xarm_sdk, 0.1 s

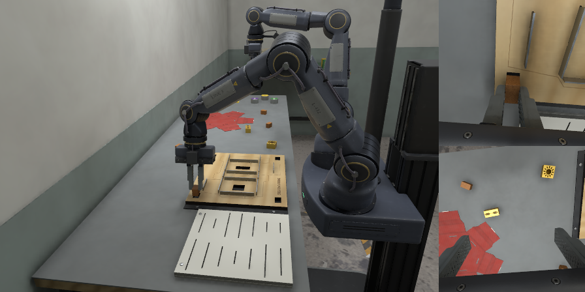R 373 -362 276, 0 0 -100, 0 100 0, 110. L 509 210 34, 0 18 -98, -100 -1 0, 17. Base. Camera 282 1065 512, 16 -91 -37, -99 -17 -3
right.set_servo_cartesian([373.2, -361.6, 276.2, -180.0, -0.1, 180.0])
right.set_gripper_position(850)
left.set_servo_cartesian([509.2, 210.2, 33.8, -180.0, 10.3, -89.4])
left.set_gripper_position(129)
base.move(0.0, 0.0, 0.0)

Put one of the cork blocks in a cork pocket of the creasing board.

right.set_servo_cartesian([373.2, -361.5, 276.2, -179.9, -0.1, 180.0])
left.set_servo_cartesian([508.7, 209.6, 30.2, -180.0, 10.3, -89.4])
left.set_gripper_position(0)
base.move(0.0, 0.1, 0.0)
